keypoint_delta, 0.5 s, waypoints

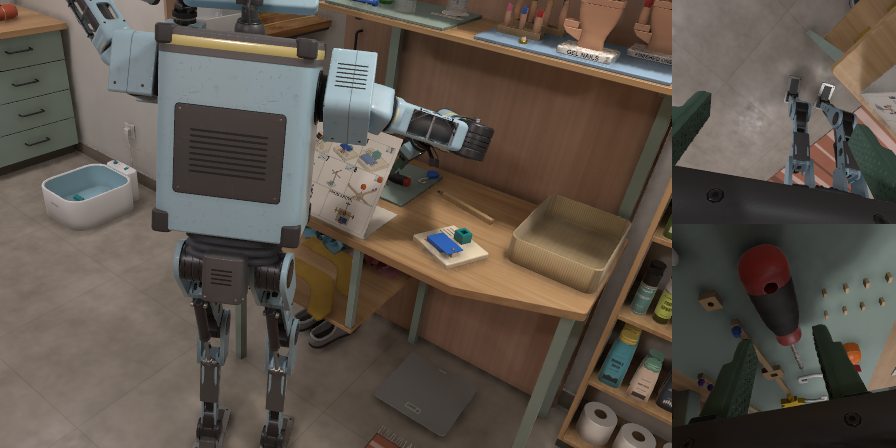R 274 837 1727, -40 86 31, -62 -1 -79, 45. L -397 542 1709, 0 100 0, 99 0 -10, 110. Base. Camera 900, 4 53 85, 100 -8 0

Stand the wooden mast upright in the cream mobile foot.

R540467442514503492505481562 L500500500 B500500500
